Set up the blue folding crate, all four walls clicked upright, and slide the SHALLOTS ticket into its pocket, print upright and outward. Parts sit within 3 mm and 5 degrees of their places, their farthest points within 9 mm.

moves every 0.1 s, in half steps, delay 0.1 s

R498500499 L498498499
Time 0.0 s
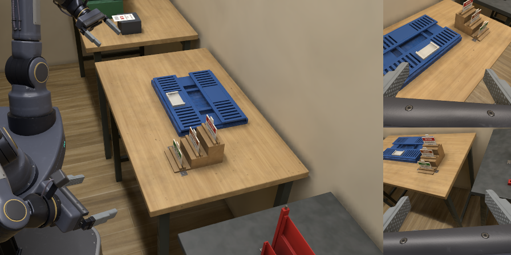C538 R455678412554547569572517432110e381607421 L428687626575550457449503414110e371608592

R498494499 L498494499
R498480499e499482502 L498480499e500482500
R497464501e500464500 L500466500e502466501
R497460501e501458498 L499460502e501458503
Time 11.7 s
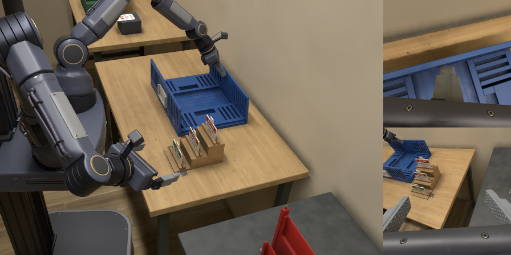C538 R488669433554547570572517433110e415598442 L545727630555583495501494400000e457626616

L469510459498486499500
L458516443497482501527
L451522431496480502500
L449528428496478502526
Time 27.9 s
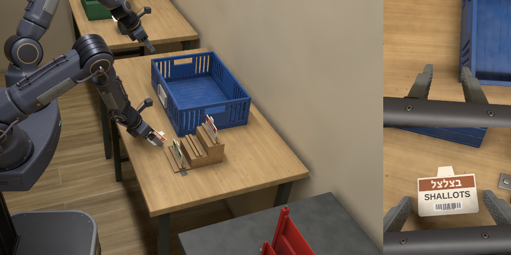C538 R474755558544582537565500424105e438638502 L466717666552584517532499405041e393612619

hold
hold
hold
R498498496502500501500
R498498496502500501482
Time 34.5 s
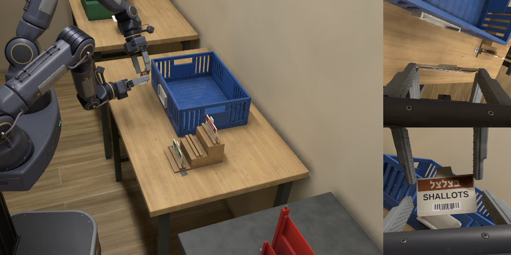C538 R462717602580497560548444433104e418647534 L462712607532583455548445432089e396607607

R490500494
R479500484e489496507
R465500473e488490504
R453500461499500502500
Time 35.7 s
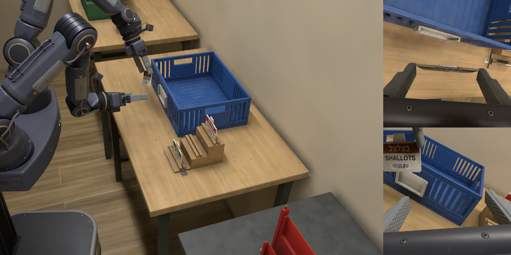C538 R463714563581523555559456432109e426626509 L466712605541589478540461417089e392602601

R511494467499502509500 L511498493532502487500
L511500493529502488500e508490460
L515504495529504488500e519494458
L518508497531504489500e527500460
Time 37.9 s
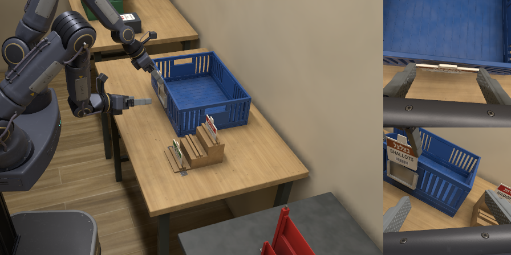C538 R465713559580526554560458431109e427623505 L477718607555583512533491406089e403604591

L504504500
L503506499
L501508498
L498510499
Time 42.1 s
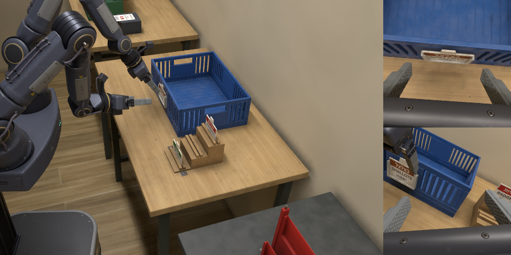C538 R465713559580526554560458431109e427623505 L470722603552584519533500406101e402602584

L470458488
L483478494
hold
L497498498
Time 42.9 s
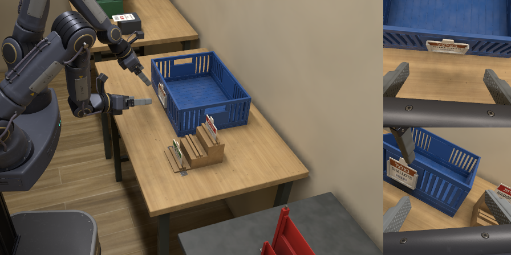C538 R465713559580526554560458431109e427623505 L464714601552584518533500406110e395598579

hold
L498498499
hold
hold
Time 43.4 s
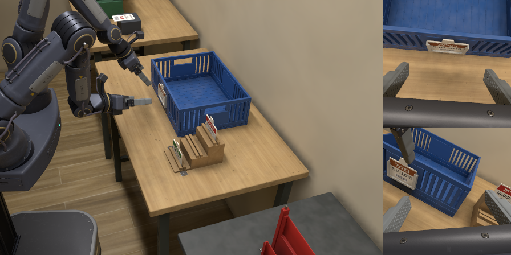C538 R465713559580526554560458431109e427623505 L464714601552584518533500406110e395598579

done
